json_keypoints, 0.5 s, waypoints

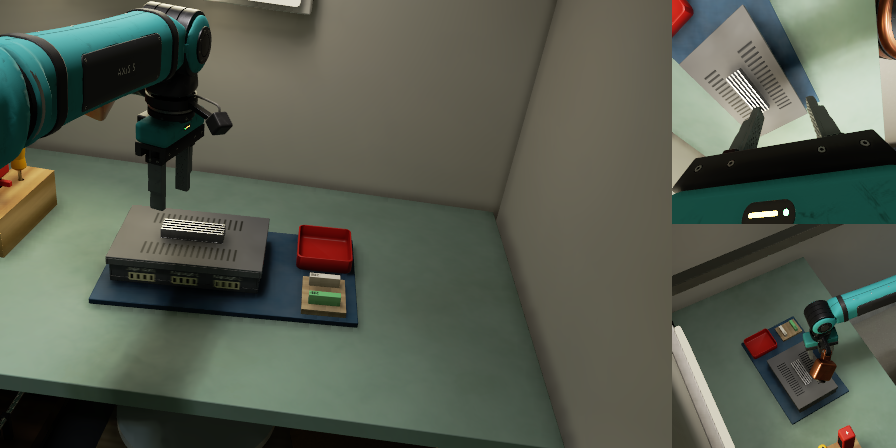R 714 -315 177, 0 0 -100, -85 53 0, 60. Camera -189 -276 653, 83 -27 -49, -24 -96 12
{"arm": {"points": [714.5, -315.2, 297.4, 748.3, -335.8, 177.2, 680.3, -293.5, 177.6]}}

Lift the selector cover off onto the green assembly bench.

{"arm": {"points": [776.0, -360.3, 267.4, 814.6, -369.7, 147.4, 736.8, -351.0, 147.5]}}
